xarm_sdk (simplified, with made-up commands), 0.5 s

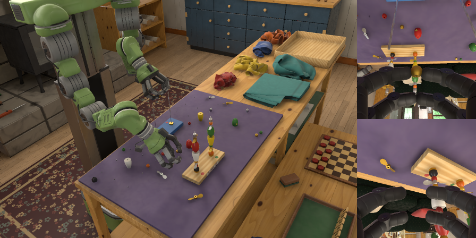R 651 -213 939, 52 34 -79, -54 84 1, 23, tips 18 -20 130, 18 20 131, -18 19 131, -18 -20 131. L 440 -16 1041, 68 -2 -73, 6 100 2, 10, tips 18 12 130, 18 -14 131, -18 -7 130, -18 7 130. Base. Camera 1180 -847 1679, -52 64 -57, 81 59 -7
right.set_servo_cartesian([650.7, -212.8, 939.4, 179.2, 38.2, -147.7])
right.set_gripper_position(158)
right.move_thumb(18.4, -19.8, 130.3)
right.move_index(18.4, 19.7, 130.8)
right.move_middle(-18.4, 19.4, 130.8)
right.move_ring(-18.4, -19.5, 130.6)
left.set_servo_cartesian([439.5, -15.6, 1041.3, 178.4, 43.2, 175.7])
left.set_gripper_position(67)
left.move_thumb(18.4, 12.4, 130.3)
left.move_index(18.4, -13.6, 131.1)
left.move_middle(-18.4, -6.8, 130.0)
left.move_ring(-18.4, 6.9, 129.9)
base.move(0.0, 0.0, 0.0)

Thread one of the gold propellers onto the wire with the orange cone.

right.set_servo_cartesian([748.1, -232.0, 859.0, 179.7, 38.5, -145.0])
right.move_thumb(18.4, -19.6, 130.3)
right.move_index(18.4, 19.6, 130.9)
right.move_middle(-18.4, 19.2, 130.8)
right.move_ring(-18.4, -19.6, 130.7)
left.set_servo_cartesian([423.0, -45.7, 1034.6, 180.0, 44.9, 184.1])
left.set_gripper_position(40)
left.move_thumb(18.4, 10.8, 129.5)
left.move_index(18.4, -11.2, 130.2)
left.move_middle(-18.4, -6.4, 129.6)
left.move_ring(-18.4, 6.5, 129.6)
base.move(0.1, -0.1, 0.0)
